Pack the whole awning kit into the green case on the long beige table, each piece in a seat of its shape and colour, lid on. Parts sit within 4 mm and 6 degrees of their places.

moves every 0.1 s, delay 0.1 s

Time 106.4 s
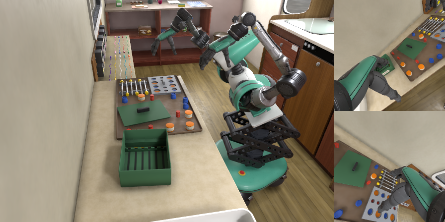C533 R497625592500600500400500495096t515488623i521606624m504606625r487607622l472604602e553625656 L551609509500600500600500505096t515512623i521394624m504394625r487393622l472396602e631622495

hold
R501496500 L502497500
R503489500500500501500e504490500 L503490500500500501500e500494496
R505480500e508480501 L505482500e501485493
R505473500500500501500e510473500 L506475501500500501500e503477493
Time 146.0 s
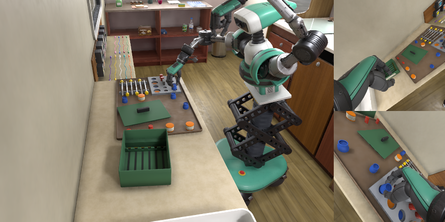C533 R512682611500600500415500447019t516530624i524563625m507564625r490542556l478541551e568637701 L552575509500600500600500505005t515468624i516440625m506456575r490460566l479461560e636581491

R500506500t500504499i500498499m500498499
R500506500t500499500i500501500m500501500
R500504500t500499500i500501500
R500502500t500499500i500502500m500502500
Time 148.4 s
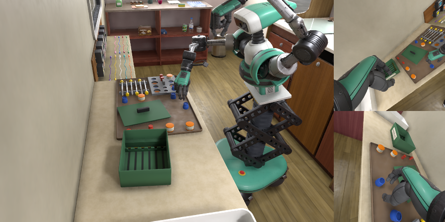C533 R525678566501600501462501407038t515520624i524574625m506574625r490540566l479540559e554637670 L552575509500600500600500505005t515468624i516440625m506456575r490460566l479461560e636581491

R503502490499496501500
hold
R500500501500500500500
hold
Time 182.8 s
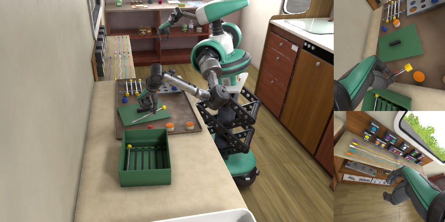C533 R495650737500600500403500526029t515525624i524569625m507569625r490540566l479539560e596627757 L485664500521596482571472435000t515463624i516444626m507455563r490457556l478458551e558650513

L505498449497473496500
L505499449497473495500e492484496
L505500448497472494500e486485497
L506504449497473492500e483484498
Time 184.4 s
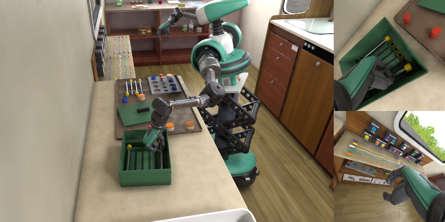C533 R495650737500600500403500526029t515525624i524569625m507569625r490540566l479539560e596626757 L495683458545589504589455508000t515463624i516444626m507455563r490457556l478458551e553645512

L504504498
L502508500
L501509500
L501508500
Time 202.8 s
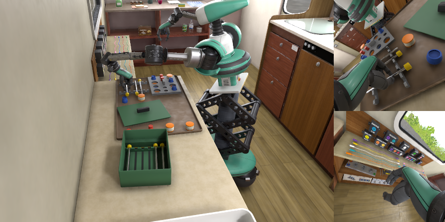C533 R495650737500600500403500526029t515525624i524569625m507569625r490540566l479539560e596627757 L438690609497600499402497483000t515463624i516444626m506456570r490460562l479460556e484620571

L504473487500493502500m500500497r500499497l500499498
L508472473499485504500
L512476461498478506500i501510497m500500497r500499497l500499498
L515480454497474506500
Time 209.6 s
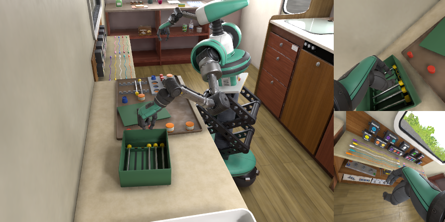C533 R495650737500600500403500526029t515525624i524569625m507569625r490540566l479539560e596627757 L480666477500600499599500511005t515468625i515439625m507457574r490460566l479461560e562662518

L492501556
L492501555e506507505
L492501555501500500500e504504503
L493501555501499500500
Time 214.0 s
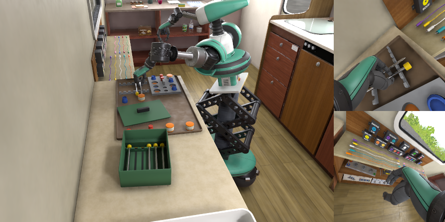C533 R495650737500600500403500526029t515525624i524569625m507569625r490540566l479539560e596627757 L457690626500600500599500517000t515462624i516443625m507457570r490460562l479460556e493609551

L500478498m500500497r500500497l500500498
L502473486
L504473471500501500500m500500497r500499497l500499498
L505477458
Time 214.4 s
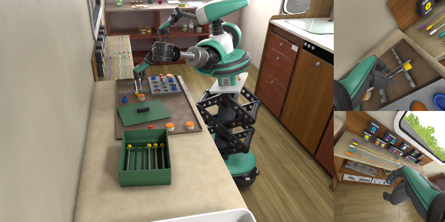C533 R494650737500600500403500526029t515525624i524569625m507569625r490540566l479539560e596627757 L458681622500600500599500517000t515462624i516443625m507456567r490460559l479460553e496608547

L505480450500501500500m500500497l500499498
L506482448500501500500m500499498r499499499
L506483449500501500500
L506483449
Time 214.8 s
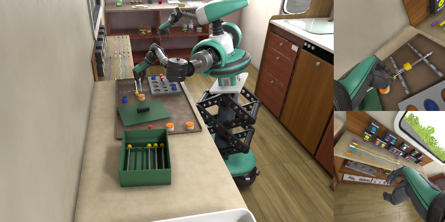C533 R495650737500600500403500526029t515525624i524569625m507569625r490540566l479539560e596627757 L460672600500600501599500515000t515462624i516443625m507456564r490459557l478459551e512620525

L505483448499501500500m500499499r500498499l500499499e544557481
L505484447e543549489
L506487446499501499500e542543494
L506491445500501500500e540538500
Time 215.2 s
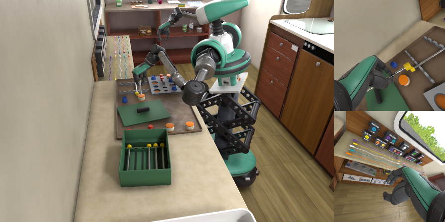C533 R495650737500600500403500526029t515525624i524569625m507569625r490540566l479539560e596626757 L463665578499600501599500514000t515462624i516443625m507455563r490457556l478458550e531645516

L505495444
L505497445499501500500
L505498445
L505498445
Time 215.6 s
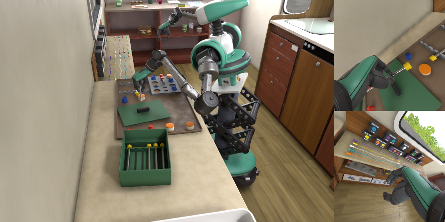C533 R495650737500600500403500526029t515525624i524569625m507569625r490540566l479539560e596627757 L466664553500600501599500513000t515462624i516443625m507455563r490457556l478458550e548661517

L505498444500501500500e520510505
L505498445e517506503
L505498445
L505498445
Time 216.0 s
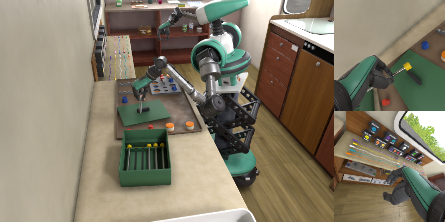C533 R495650737500600500403500526029t515525624i524569625m507569625r490540566l479539560e596626757 L468663532500600501599500512000t515462624i516443625m507455563r490457556l478458550e556666520

L505498445499501501500
L505498445
L505498445
L505498446e498490494
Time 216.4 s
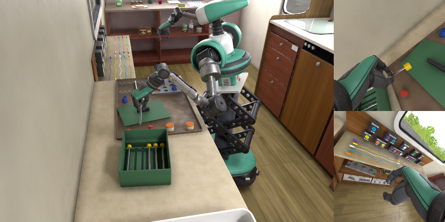C533 R495650737500600500403500526029t515525624i524569625m507569625r490540566l479539560e596627757 L471663505500600501599500511000t515462624i516443625m507455563r490457556l478458550e558667520

L505498446499501500500
L505498445
L505498445
L505499445
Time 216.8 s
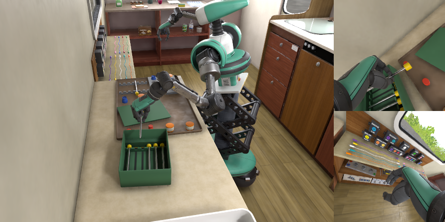C533 R495650737500600500403500526029t515525624i524569625m507569625r490540566l479539560e596627757 L474663481500600501600500510000t515462624i516443625m507455563r490457556l478458550e556662517

L505501447499501500500
L504511455
L502522466
L501530479
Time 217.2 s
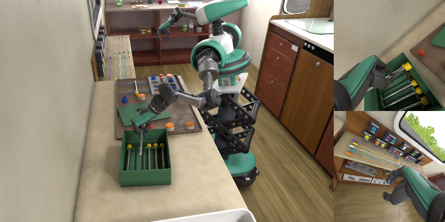C533 R495650737500600500403500526029t515525624i524569625m507569625r490540566l479539560e596627757 L476666460500600501600500509000t515462624i516443625m507455563r490457556l478458550e549654515

L500534491
L500531498
L499523500e508508504
L499512500
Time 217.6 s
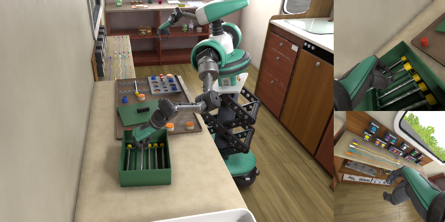C533 R495650737500600500403500526029t515525624i524569625m507569625r490540566l479539560e596627757 L476680456500600501600500509000t515462624i516443625m507455563r490457556l478458550e549657516

L500503500
hold
hold
L500502501498498500500
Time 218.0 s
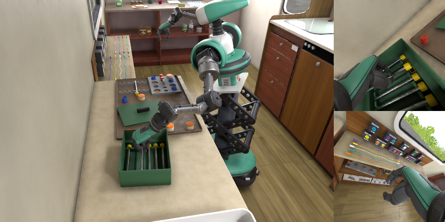C533 R495650737500600500403500526029t515525624i524569625m507569625r490540566l479539560e596627757 L476682456500600500600500509000t515462624i516443625m507455563r490457556l478458550e551658516

L500506502497497500500
L500509501
L500510500500499500500
L500510500
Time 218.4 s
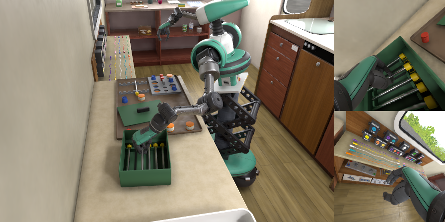C533 R495650737500600500403500526029t515525624i524569625m507569625r490540566l479539560e596627757 L476685456501600498599500511000t515462624i516443625m507455563r490457556l478458550e552660517

L500509500
L500507500
L500505500t501493498i501506499
L500503500t500498499i500502499
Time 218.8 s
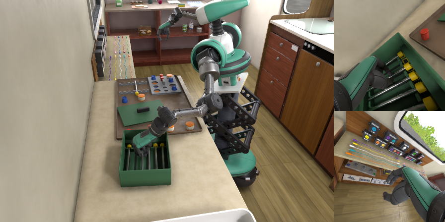C533 R495650737500600500403500526029t515525624i524569625m507569625r490540566l479539560e596627757 L476689456501600498599500512000t515462624i516443625m507455563r490457556l478458550e553661517

Lt500501500i500500499
Lt500502500i500499499
L501498500t500502500i500498500
L501496500t500502500i499498500
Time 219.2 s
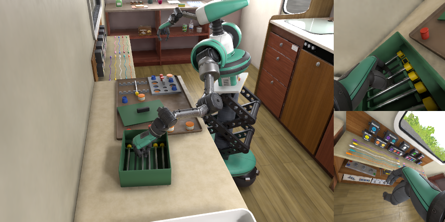C533 R495650737500600500403500526029t515525624i524569625m507569625r490540566l479539560e596627757 L476690456501600498599500512001t515464624i516441625m507455563r490457556l478458550e553662518

L500496500t500503500m500500502r500501501l500501501
L500497500i500499500r500500503l501503503
Lm500501505r500501504l500501504
Lm499502508r500503504l500501503
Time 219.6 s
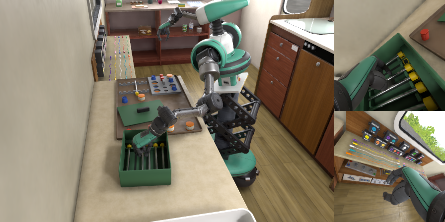C533 R495650737500600500403500526029t515525624i524569625m507569625r490540566l479539560e596627757 L476688456501600498599500512005t515467624i516439625m507455564r490458558l478460552e552661517

Lm499500505r500502505l501501505
L500498500m500499504r500500504
L500490500m500500502r500499503l501500504
L500479501m500500502r500500502l500500502
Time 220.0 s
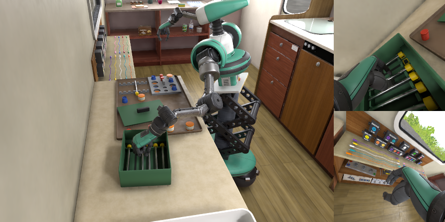C533 R495650737500600500403500526029t515525624i524569625m507569625r490540566l479539560e596627757 L476688456501600498599500512005t515467624i516439625m506455571r490459564l479461558e552661517

L500466503500501500500m500500502
L499457507500504499500m500500502r500501501
L497460519500512496500
L495468533500520493500r500500501
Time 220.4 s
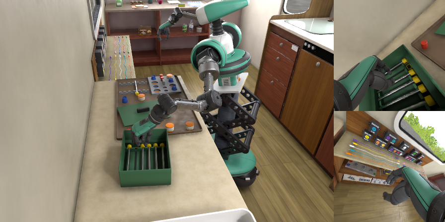C533 R495650737500600500403500526029t515525624i524569625m507569625r490540566l479539560e596627757 L476673459501600498600499507005t515467624i516439625m506456574r490460566l479461559e551657515

L493482542499526491500
L493494546498528491500
L493500547498529491500
L493501548498529492500e495495499
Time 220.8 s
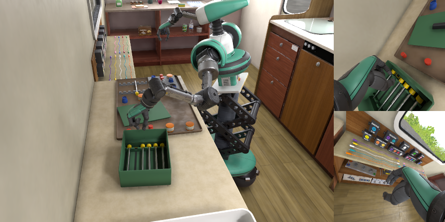C533 R495650737500600500403500526029t515525624i524569625m507569625r490540566l479539560e596627757 L473666476512599493594486470005t515467624i516439625m506456574r490460566l479461559e547652514

L493501548497529493500e495495499
L493500548497529494500e495494499
L494500548497529495500e496491498
L495501549498529497500e497491498
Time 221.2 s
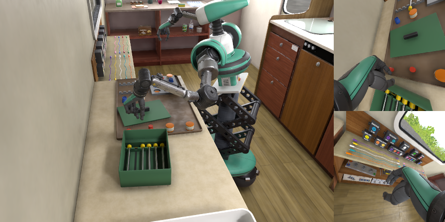C533 R495650737500600500403500526029t515525624i524569625m507569625r490540566l479539560e596627757 L470666496517597481571475434005t515467624i516439625m506456574r490460566l479461559e545650514

L495501548500529499500e495493499
L495501547501529499500e492494500
L494501547501529499500
L494501548501529500500
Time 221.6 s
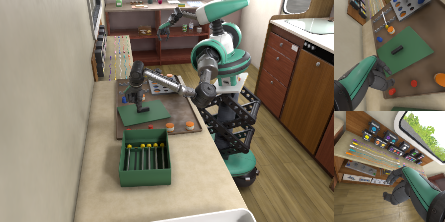C533 R495650737500600500403500526029t515525624i524569625m507569625r490540566l479539560e596627757 L467666517509596473536472411005t515467624i516439625m506456574r490460566l479461559e543646513

L495501548501529500500
L496500547501528500500
L495500546501528500500
L495501546501529500500
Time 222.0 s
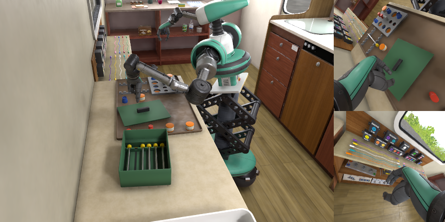C533 R495650737500600500403500526029t515525624i524569625m507569625r490540566l479539560e596627757 L464666537497596472496472404005t515467624i516439625m506456574r490460566l479461559e536643514

L495502546501529499500
L495503546502529499500
L494504546504528498500
L494504545505528497500
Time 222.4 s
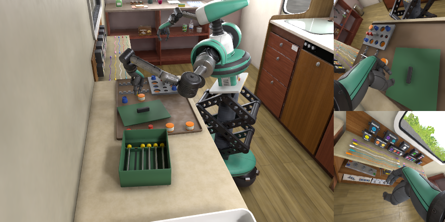C533 R495650737500600500403500526029t515525624i524569625m507569625r490540566l479539560e596627757 L461667557487596477455473415005t515467624i516439625m506456574r490460566l479461559e526635517

L494505544506528496500
L493506544506528495500
L492507545506528493500
L492508546505528492500
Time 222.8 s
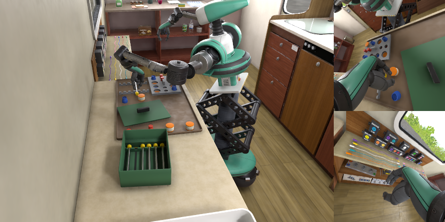C533 R495650737500600500403500526029t515525624i524569625m507569625r490540566l479539560e596627757 L457669577487599490422484440005t515467624i516439625m506456574r490460566l479461559e512623525

L492510547504527492500
L492513548503525493500
L493518548503519495500
L493521546502513496500e476497548
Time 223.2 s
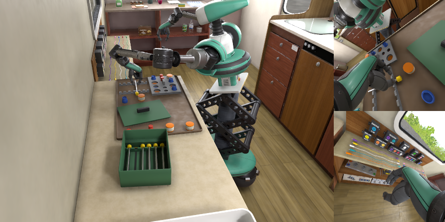C533 R495650737500600500403500526029t515525624i524569625m507569625r490540566l479539560e596627757 L454675598497600499403497474005t515467624i516439625m506456574r490460566l479461559e496614544

L495519535501507498500e484497538
L497514523
L498507510
L500502502
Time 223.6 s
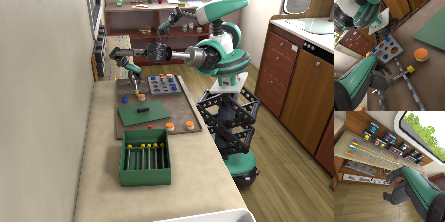C533 R494650737500600500403500526029t515525624i524569625m507569625r490540566l479539560e596626757 L452682612500600500401500483005t515467624i516439625m506456574r490460566l479461559e488613561

hold
L500499500
L500501500
L500508499
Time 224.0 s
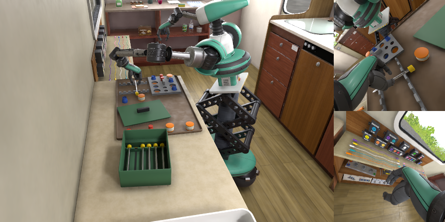C533 R495650737500600500403500526029t515525624i524569625m507569625r490540566l479539560e596627757 L452683612500600500401500483005t515467624i516439625m506456574r490460566l479461559e487614561

L500515497
L500516497
L500513499t500497500i500501500
L500508500t500495500i500503500
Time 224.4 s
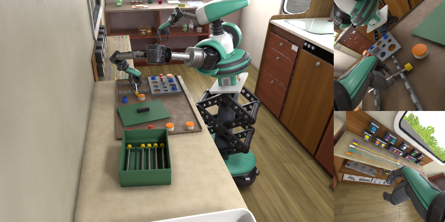C533 R495650737500600500403500526029t515525624i524569625m507569625r490540566l479539560e596627757 L452688611500600500401500483004t515467624i516439625m506456574r490460566l479461559e487616561

L500504500t500495500
Lt500495500i500504500
Lt500499500i500499500
Lt501496498i501504498m500501499r500500499
Lt501492497i501508497m500500497r500500497l501500497
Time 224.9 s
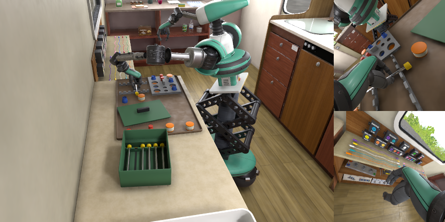C533 R495650737500600500403500526029t515525624i524569625m507569625r490540566l479539560e596626757 L452690612500600500401500483000t515463625i516441625m506456574r490460566l479461559e487617562

hold
Lm500500497r500500497
L500498500m500500497r500500497l501500497
L500489500m500500497r500500497
